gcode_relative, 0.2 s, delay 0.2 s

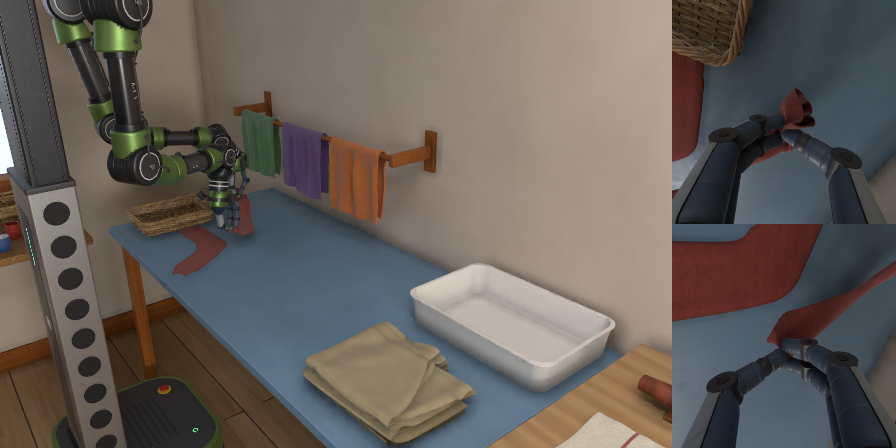R 385 -63 102, 33 22 -92, 77 49 40, 0, tips 0 -5 141, 12 6 144, -12 6 144. L 552 199 103, 0 0 -100, 96 28 0, 0, tips 0 5 141, 12 -7 144, -12 -8 144. Base. Camera -375 -1677 811, 54 75 -38, 80 -60 -3

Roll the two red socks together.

T1 G91 G1 X-17.7 Y-2.3 Z3.3 A0.7 B-1.0 C0.6 S0.0
T2 G91 G1 X-18.5 Y-1.3 Z3.8 A0.0 B-0.1 C0.2 S0.0
